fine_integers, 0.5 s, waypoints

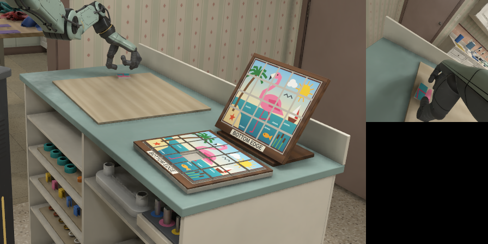R 843 83 37, 0 0 -100, 63 -78 0, 29, tips 22 23 128, 22 90 131, 8 53 90, -14 48 80. Base. Camera -1005 -925 611, 87 35 -35, 39 -92 7
84325,8309,3738,-29609,-10434,44,2948,2159,2253,12842,2175,8966,13082,809,5255,8960,-1372,4849,7968,0,0,0

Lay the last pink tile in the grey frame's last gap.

84339,8300,1208,-29723,-10328,-45,2960,2162,2247,12841,2166,8950,13075,737,5217,8960,-1370,4790,7911,-2,1,2
